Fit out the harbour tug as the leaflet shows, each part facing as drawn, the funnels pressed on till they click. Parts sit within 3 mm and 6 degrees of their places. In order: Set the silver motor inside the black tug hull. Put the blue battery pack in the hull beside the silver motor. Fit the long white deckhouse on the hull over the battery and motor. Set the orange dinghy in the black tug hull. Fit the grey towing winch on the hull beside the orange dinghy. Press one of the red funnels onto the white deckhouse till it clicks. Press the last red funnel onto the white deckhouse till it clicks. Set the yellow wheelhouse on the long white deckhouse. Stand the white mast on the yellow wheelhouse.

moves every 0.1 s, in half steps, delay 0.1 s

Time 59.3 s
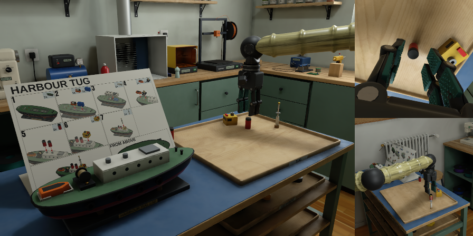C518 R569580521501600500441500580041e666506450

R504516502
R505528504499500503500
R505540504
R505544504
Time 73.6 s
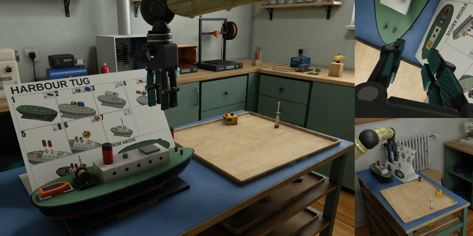C518 R492548443502600502431500572040e609472435

R538490600498492501500
R528488604500492500500
R512488605501494502500e497526514
R493494605501494502500e477530513
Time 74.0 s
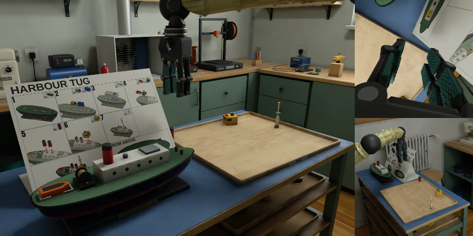C518 R501546465501600500427501568040e617477440

R477514599500494500500e452532508
R465536588500494500500e441536506
R468566564503494501500e449544510
R480590545503496501500e466546513
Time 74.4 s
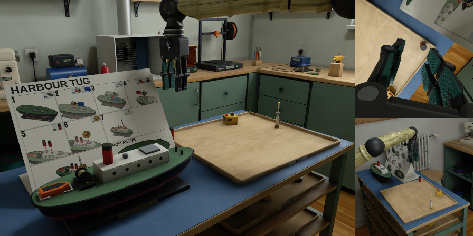C518 R498549487500600499423501564040e608485442

R487600528e477544513
R490598514501498502500e487540513
R494584502e493534512
R496566498e497526509
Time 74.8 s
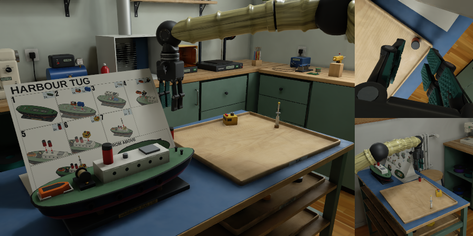C518 R495569495500600499422501563040e603494445

R498546497
R499530498
R499514498
hold
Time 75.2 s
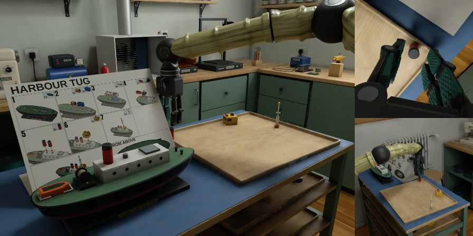C518 R494580495500600500422500562040e602499447

hold
hold
hold
R500510500
R501524502
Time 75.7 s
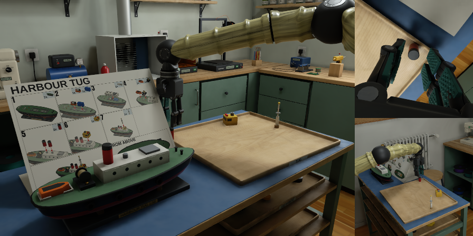C518 R494581495500600500422500562040e602499447

R501534502
R500536500
R501530497
R501522497
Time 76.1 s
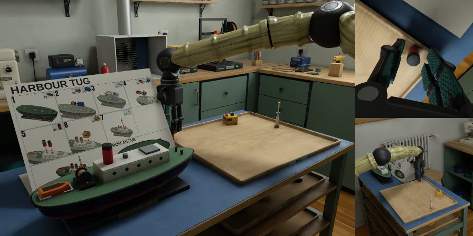C518 R494588495500600500422500562040e601501447

hold
R500502500
R499498498502500499460
hold
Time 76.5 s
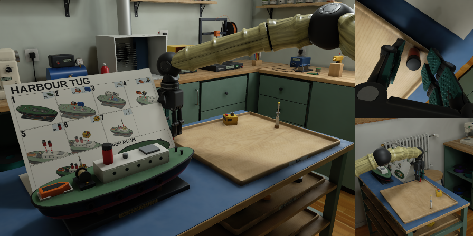C518 R495591495500600500422500562040e601502448

hold
hold
hold
hold
R502482499499500503500
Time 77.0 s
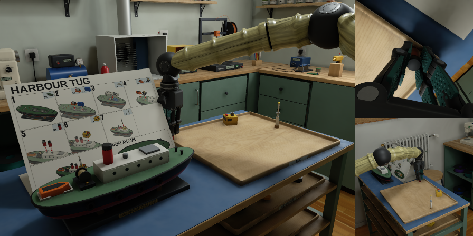C518 R494591495501600500422500562018e600502447

R502460499e513490501
R502430496e512480497
R503410493e511466491
R507400486499502498500e516458487
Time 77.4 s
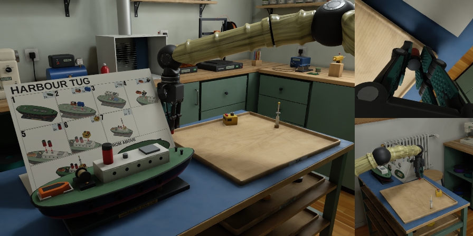C518 R495583495499600500422499562018e603500447

R512398478e521456488
R519406463500504500500e534454489
R525418447500506500500e545454489
R533446427501506497500e555462492
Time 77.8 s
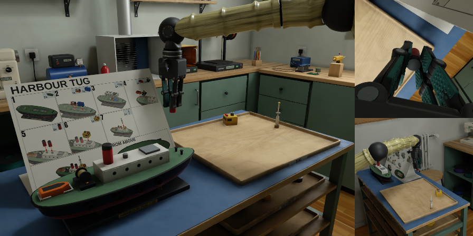C518 R497561490499600500423499564017e608490445

R535472412499506498500
R523490401499506498500
R503496397499508498500
R482498394499508498500e496476486
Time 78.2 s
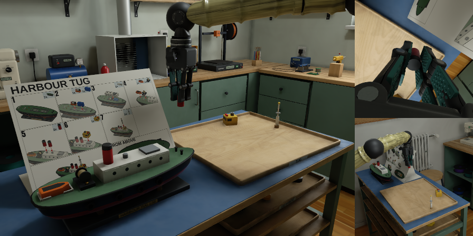C518 R503554473499600501426499567017e620482443

R470498395497508499500e480480484
R462498400497508499500e468478481
R457498404499508498500e458476477
R451500405500506500500e450476476
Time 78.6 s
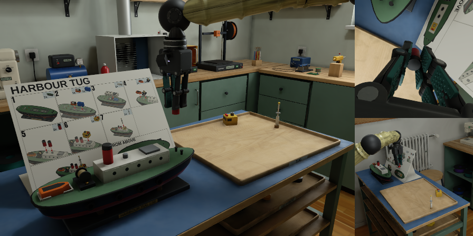C518 R498553451499600500430499572017e616476439

R448500405498506501500e448476472
R448498407498508501500e444478470
R447496410500508500500e441480470
R444498410500508500500e440482468
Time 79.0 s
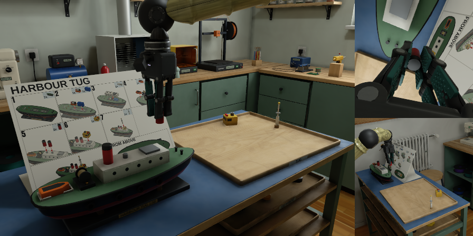C518 R487553431500600500434500575017e605471433

R446502411498508501500e441484465
R451508415498506501500e443488466
R456512423500506500500e447492468
R468518445
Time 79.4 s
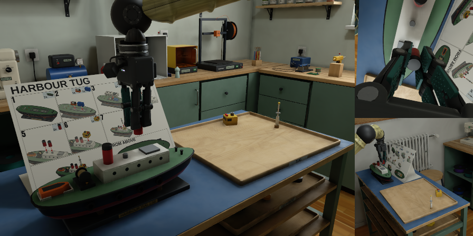C518 R475553412500600500439500579017e591467425

R479520466498502501500
R492518484498502501500
R498514497
R500510500
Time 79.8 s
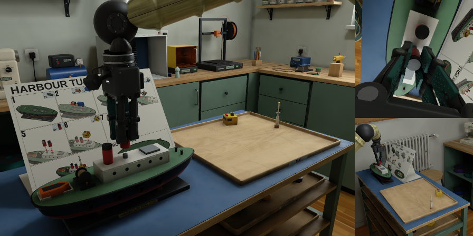C518 R470558403500600500441500581017e584467422

R500506500
R500504500
hold
hold
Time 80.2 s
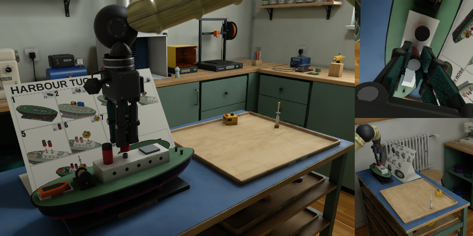C518 R470559403500600500441500581017e584468422

hold
R502502499
R499506498
R499508498
R499510498
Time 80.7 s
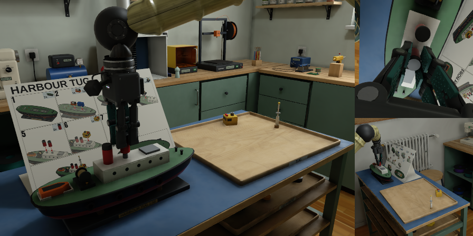C518 R470560403500600500441500580017e584468422

R500510500
R500510500
R500510500
R500508500
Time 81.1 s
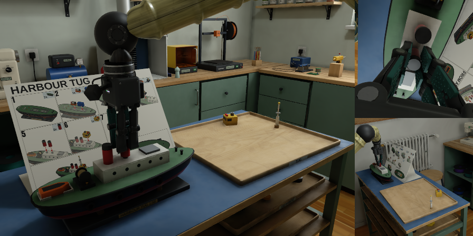C518 R470563403500600500441500580017e583469422

R500508500
R499510498
R499512498
R500516500
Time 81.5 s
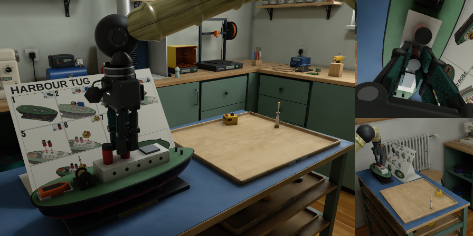C518 R470563403500600500441500581017e583469422

R500522500
R500524500e494514506
R500526500e494514506
R500502500e501496497
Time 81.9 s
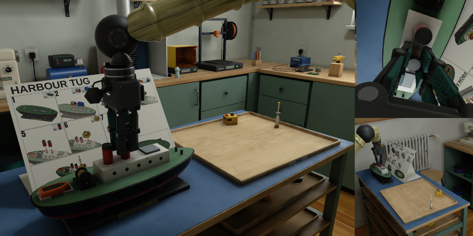C518 R470564403500600500441500581017e582469422

Re499494496
hold
hold
hold
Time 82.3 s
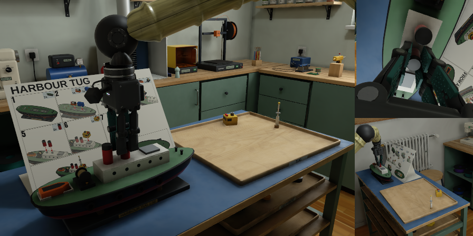C518 R470564403500600500441500580017e583469422

hold
R500500500
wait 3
R499500498500500500516
hold
hold
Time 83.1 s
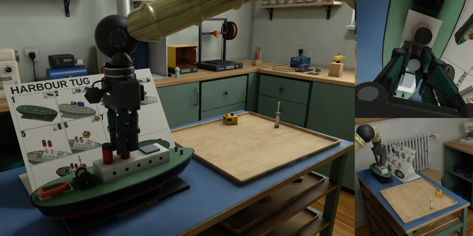C518 R470564403500600500441500580021e583469422

hold
hold
hold
R500482500
R504462502
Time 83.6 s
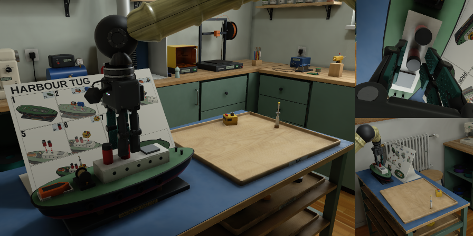C518 R470564403500600500441500580034e582469422

R515444519502502499500
R528440542502504499500e543486510
R542458566500506500500e555496525
R551484584500508500503e560506532
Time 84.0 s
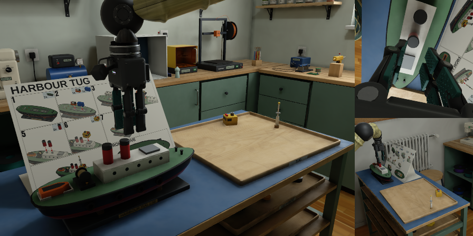C518 R474552409500600501442499582034e588465422

R554500589500510500500e561512534
R555510586500510500505e558516533
R556514588499510498500e556516533
R556514588502508499504e554518531
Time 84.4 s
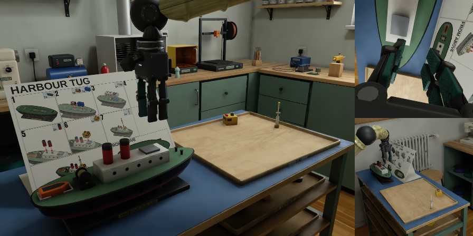C518 R486553428500600500448500586039e602467430

R554516589502508499500e553520529
R555516586502510499503e551522526
R555514586500510500500
R556516588500508500504
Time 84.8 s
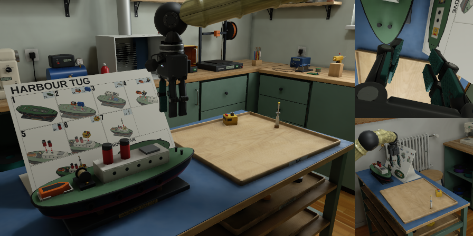C518 R499556448500600500454500589046e614472436

R555516586502508499500
R553516587502510499503e543526522
R553514587502510499500e543530522
R556516588502508499504e541526518
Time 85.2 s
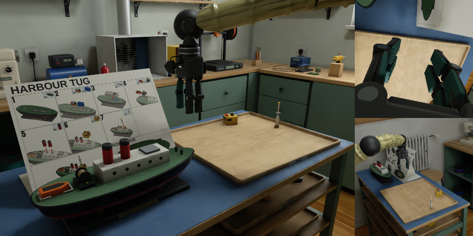C518 R511560467500600500460500592054e625477441

R556514588502508499500e537524516
R554514584500510500503e533524514
R555514586500510500500e531526513
R555514586502510499500e528526513
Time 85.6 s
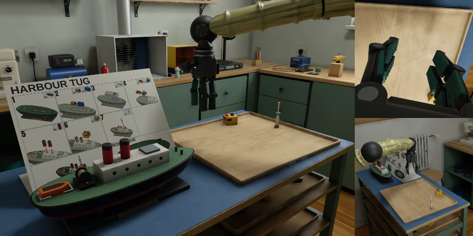C518 R523563486500600499467501594061e633483445

R555516586502508499500
R555516586502508499500
R553514587502510499500
R555516586502510499500e515528512
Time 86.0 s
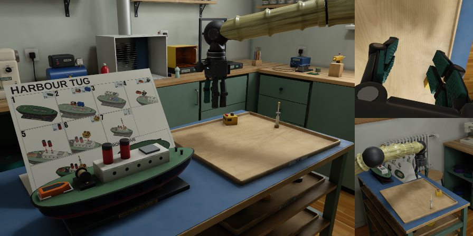C518 R536567505500600500473501596061e639489447

R555518586503508501500e512530514
R555520586503508501500e508528512
R549520580502508499500e495526511
R543522572502508499500e492526510
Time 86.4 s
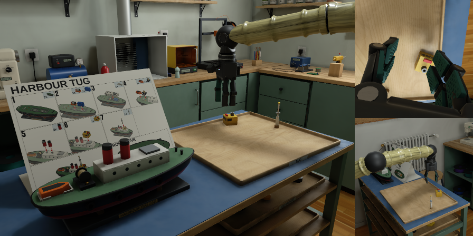C518 R548571524500600500480500598061e641495450

R534528554502506499500
R524530537503504501500
R511528517
R502522503
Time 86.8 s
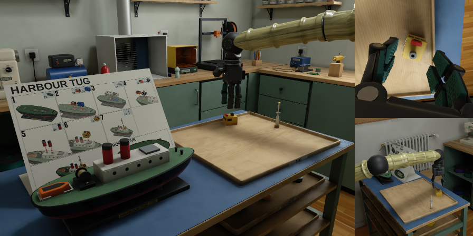C518 R555578536500600500484500599061e639500452

R498512497500500500500
hold
hold
R499496496
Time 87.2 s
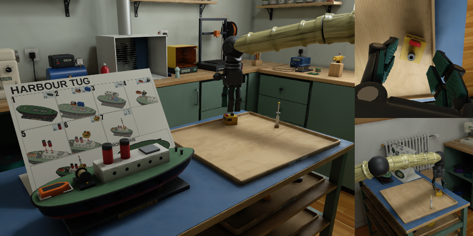C518 R555580536500600500484500599061e639501452

hold
hold
R498498497
hold
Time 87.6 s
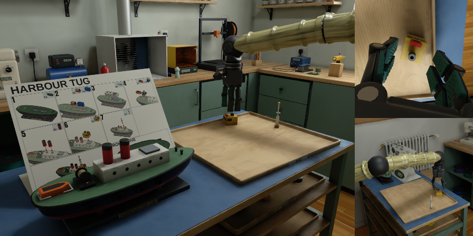C518 R555580536500600500484500599061e639501452

hold
hold
R503514501
R504530499500498500500
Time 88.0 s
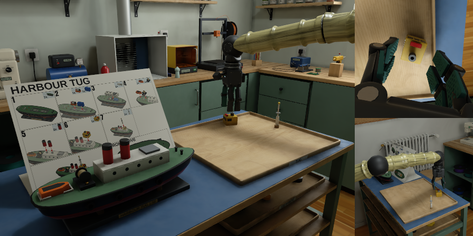C518 R555580536500600500484500599061e639501452

R502540499
R499542498
R501536497
R501526497
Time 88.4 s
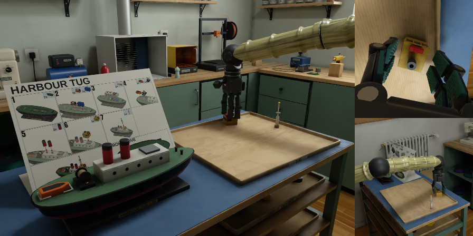C518 R555589536500600500483500598061e639504453

R501510497
hold
hold
R498498497500500500460
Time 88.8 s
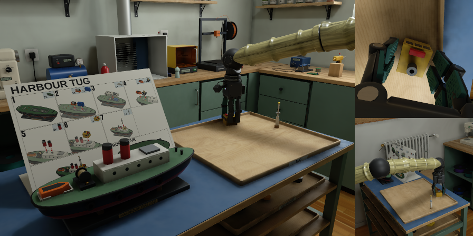C518 R556592536500600500483500598061e639505453

R499498498500500500460
R499498498500500500460
R499498498500500500460
R499498498500500500490
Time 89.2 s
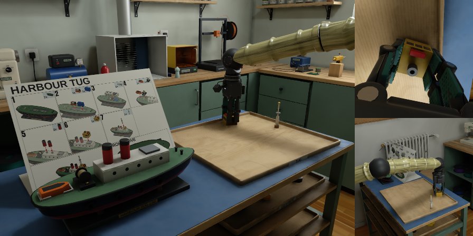C518 R555592535500600500483500598042e638505453

R500498500500500500490
R502498499500500500490
Re506506501
hold
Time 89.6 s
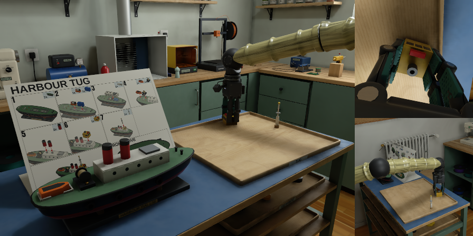C518 R556592536500600500483500598042e638505453

hold
hold
hold
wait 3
R497478495500502500500
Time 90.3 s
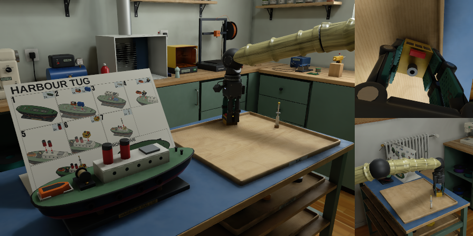C518 R556592536500600500483500598042e639505454

R491458487502506499500
R477446458502524499500
R459446428500542500500e508460487
R450452411500552500500e507458486
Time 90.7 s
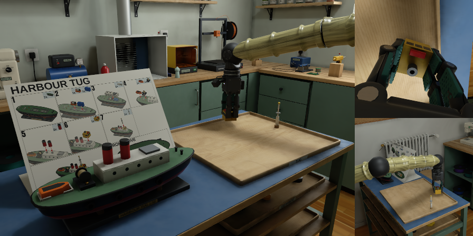C518 R553585532500600500491500600042e640501452

R446462404500556500500e499458484
R443468401499558498500e489458483
R443472401499558498500e483458482
R443474401500558500500e479456480
